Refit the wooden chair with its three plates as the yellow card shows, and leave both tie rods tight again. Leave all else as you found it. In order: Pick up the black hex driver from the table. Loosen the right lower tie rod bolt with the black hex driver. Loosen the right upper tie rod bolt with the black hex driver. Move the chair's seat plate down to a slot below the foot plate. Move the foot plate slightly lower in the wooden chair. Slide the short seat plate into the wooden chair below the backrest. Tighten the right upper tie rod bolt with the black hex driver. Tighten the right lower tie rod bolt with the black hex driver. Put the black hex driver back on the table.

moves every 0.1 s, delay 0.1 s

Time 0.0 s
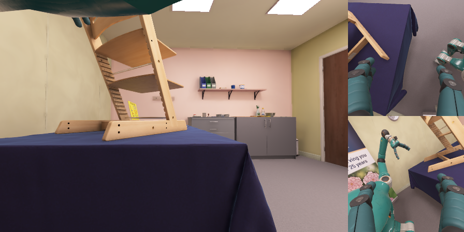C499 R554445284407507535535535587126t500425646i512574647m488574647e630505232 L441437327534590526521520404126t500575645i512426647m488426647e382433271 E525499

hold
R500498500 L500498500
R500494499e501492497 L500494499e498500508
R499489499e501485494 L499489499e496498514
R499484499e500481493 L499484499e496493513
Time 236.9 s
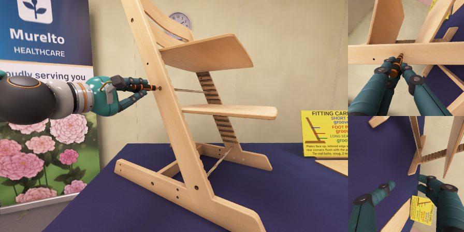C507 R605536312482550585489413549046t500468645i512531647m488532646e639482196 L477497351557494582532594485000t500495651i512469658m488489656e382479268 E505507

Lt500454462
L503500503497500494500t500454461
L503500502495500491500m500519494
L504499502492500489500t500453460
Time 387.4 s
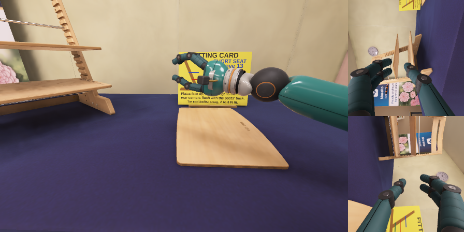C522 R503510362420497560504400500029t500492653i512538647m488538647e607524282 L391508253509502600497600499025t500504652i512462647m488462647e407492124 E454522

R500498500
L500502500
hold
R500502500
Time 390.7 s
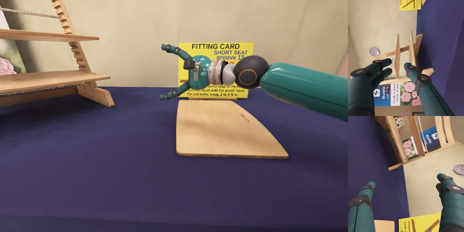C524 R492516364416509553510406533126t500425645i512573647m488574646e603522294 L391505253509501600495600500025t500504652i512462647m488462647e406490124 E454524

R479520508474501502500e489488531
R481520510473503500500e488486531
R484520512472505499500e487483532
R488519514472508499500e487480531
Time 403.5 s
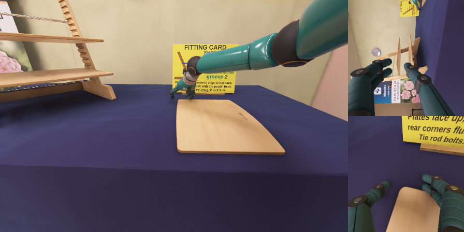C524 R507554433478571567596504527068t500457645i512542647m488542647e567495338 L391505253509501600495600500025t500504652i512462647m488462647e407490125 E454524

Rm500500499
Rm500501500 B499500500
Rm500500501 B497501500
B495503500
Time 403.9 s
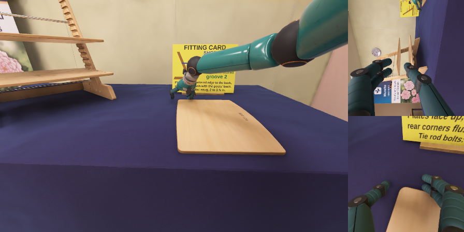C524 R507554433478571567596504527068t500457645i512542647m488542646e567495338 L391505253509501600495600500025t500504652i512462647m488462647e407490125 E454524

B493504500
Rm500501500 B493504500
B494503500
B496502500
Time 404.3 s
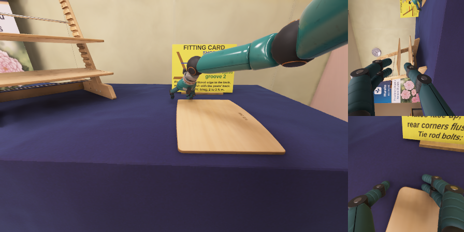C524 R507553433478571567596504527068t500457645i512542647m488541647e567495338 L391505253509501600495600500025t500504652i512462647m488462647e407490125 E454524

hold
hold
Rm500502499
hold
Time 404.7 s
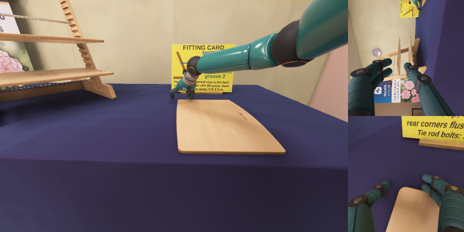C524 R507554433478571567596504527068t500457645i512542647m488541647e567495338 L391505253509501600495600500025t500504652i512462647m488462647e407490125 E454524

hold
R500500500500500500500
hold
E500499
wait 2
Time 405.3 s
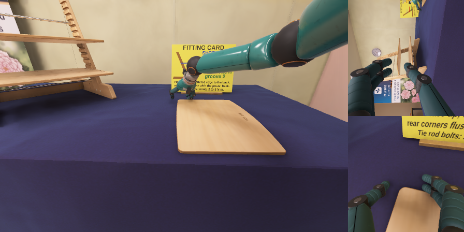C524 R507554433478571567596504527068t500457645i512542647m488543646e567495338 L391505253509501600495600500025t500504652i512462647m488462647e406490124 E454523

hold
hold
Rm500501501
Rm500500501
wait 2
B500501500
B500502500
Rm500499500 B499504500
B499506500
B499507500
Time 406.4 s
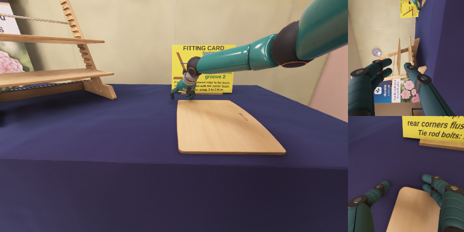C524 R507554433479571567596504527069t500457645i512542647m488544647e567495338 L391505253509501600495600500025t500504652i512462647m488462647e406490124 E454523

Rm500497499 B499508500
B498509500
B498509500
Rm500497499 B498509500
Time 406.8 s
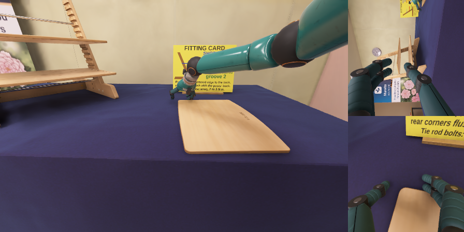C524 R507554433478571567596504527068t500457645i512542647m488543647e567495338 L391505253509501600495600500025t500504652i512462647m488462647e407490124 E454523

Rm500497500 B498510500
B498510500
B499510500
B499509500
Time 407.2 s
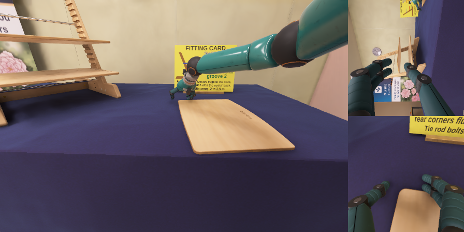C524 R507553433478571567596504527068t500457645i512542647m488542646e567495338 L391505253509501600495600500025t500504652i512462647m488462647e407490124 E454523

B499508500
B499507500
B499506500
B499504500
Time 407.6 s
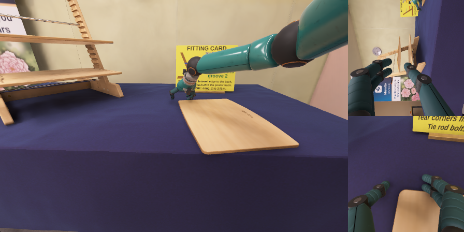C524 R507553433478571567596504527068t500457645i512542647m488542646e567495338 L391505253509501600495600500025t500504652i512462647m488462647e406490124 E454523

B499502500
hold
B500501500
Rm500499500 B500502500
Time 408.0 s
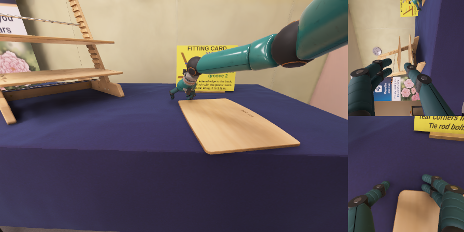C524 R507553433478571567596504527068t500457645i512542647m488541647e567495338 L391505253509501600495600500025t500504652i512462647m488462647e406490124 E454523

B499504500
B499506500
Rm500499500 B499507500
B499508500
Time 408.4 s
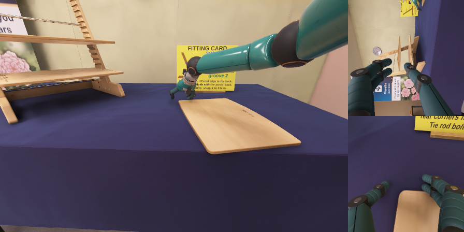C524 R507553433478571567596504527068t500457645i512542647m488542647e567495338 L391505253509501600495600500025t500504652i512462647m488462647e406490124 E454523

B498509500
B498509500
B498509500
B499510500
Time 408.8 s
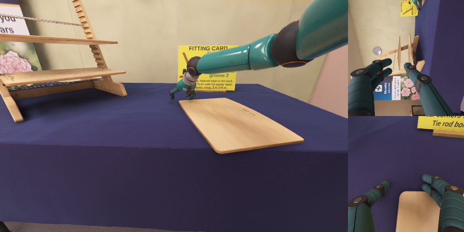C524 R507553433478571567596504527068t500457645i512542647m488542647e567495338 L391505253509501600495600500025t500504652i512462647m488462647e407490124 E454523

B499510500
B498509500
B498509500
B499508500
